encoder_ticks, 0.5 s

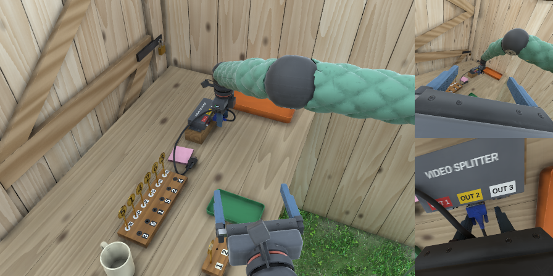R joints 102 -14 126 85 -105 -58 126, 838 -506 65, 1 0 -100, -16 -99 0, 48. L joints 34 41 -16 131 -88 50 -12, 650 123 451, 34 -94 -7, -94 -34 2, 110. Torso joints 718. Camera 626 505 956, 19 -70 -69, -97 -25 -1
3203,1888,3484,3017,851,1388,3481,48,2440,2520,1871,3538,1042,2621,1909,110,718

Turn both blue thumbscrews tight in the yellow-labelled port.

3214,1886,3475,3023,847,1376,3478,46,2439,2521,1871,3539,1042,2621,1909,110,718
